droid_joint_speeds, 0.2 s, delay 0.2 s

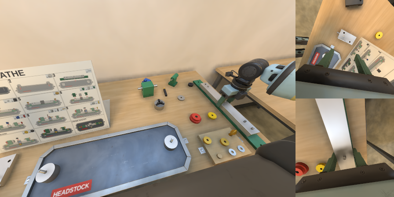R joints 125 79 -104 99 91 -82 18, 455 -497 28, 1 1 -100, 3 -100 -1, 48. L joints 139 88 -88 118 103 -110 -37, 363 452 191, 1 -1 -100, 94 35 1, 65. Torso joints 396. Base. Head -13 46. Camera 197 -17 441, 67 -15 -72, -22 -98 0

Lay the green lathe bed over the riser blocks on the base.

[0.37, -0.01, -0.14, 0.01, 0.11, -0.22, 0.04, 0.65, -0.01, -0.01, -0.01, 0.01, 0.00, 0.01, 0.01, 0.41, 0.004, 0.000, 0.000, 0.00, 0.00, 0.00]
